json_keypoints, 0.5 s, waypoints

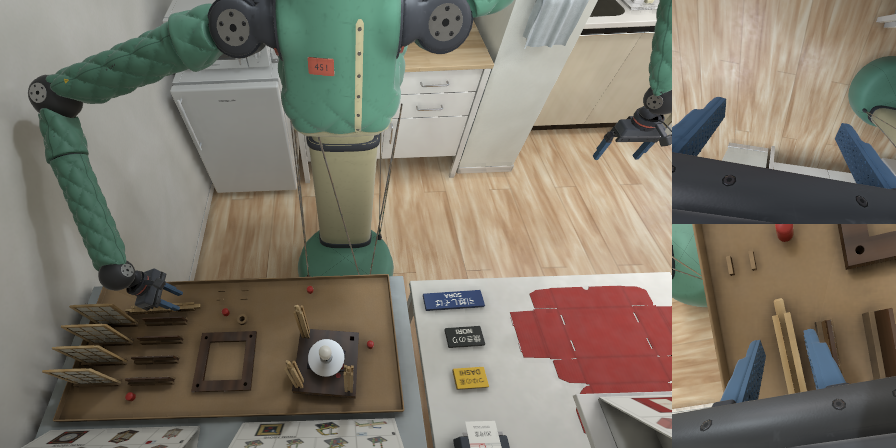R 525 -527 71, -2 43 -90, 100 7 1, 40. L 149 847 317, 0 0 -100, 0 -100 0, 110. Base. Camera 983 24 1146, -57 -4 -82, -2 100 -3
{"right": {"points": [527.3, -578.6, 179.4, 494.6, -528.8, 71.1, 554.5, -524.8, 71.4]}, "left": {"points": [149.7, 847.3, 436.6, 149.4, 782.1, 316.7, 149.5, 912.1, 316.5]}, "base": [0.0, 0.0, 0.000]}

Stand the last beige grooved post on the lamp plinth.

{"right": {"points": [526.8, -577.6, 130.4, 493.6, -529.2, 21.5, 553.5, -525.2, 21.5]}, "left": {"points": [149.7, 847.5, 436.2, 149.4, 782.4, 316.3, 149.5, 912.4, 316.2]}}
